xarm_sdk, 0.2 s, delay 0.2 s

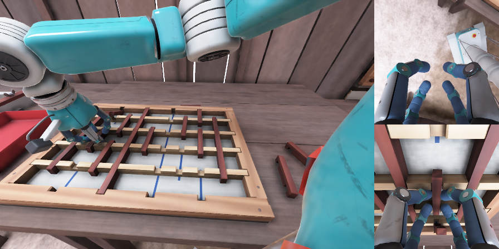R 500 -70 35, 21 -20 -96, 98 0 21, 24, tips 0 -19 121, 16 0 121, 0 19 123, -19 0 123. L 389 303 227, -1 0 -100, 41 -91 0, 31, tips 0 22 123, 22 0 123, 0 -22 123, -22 0 123. Base. Head -43 38. Camera 140 -59 278, 58 -54 -61, -68 -73 0
right.set_servo_cartesian([500.0, -70.4, 35.1, 167.5, 11.3, 87.7])
right.set_gripper_position(161)
right.move_thumb(0.0, -18.6, 121.3)
right.move_index(15.9, 0.0, 121.0)
right.move_middle(0.0, 18.6, 122.7)
right.move_ring(-19.0, 0.0, 123.4)
left.set_servo_cartesian([389.0, 302.8, 226.5, -179.8, 0.6, 24.1])
left.set_gripper_position(209)
left.move_thumb(0.0, 22.3, 123.2)
left.move_index(22.5, 0.0, 123.0)
left.move_middle(0.0, -22.1, 123.0)
left.move_ring(-22.2, 0.0, 122.9)
base.move(0.0, 0.0, 0.0)
head.move(-43.1, 37.7)

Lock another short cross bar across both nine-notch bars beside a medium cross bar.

right.set_servo_cartesian([498.8, -68.9, 65.5, 167.6, 11.4, 87.9])
right.set_gripper_position(169)
right.move_thumb(0.0, -18.6, 121.9)
right.move_index(21.9, 0.0, 122.9)
right.move_middle(0.0, 20.7, 122.7)
right.move_ring(-21.1, 0.0, 123.4)
left.set_servo_cartesian([388.9, 302.9, 226.3, -179.8, 0.6, 24.1])
left.set_gripper_position(211)
left.move_thumb(0.0, 23.2, 122.6)
left.move_index(22.8, 0.0, 122.7)
left.move_middle(0.0, -22.3, 122.7)
left.move_ring(-22.2, 0.0, 122.6)
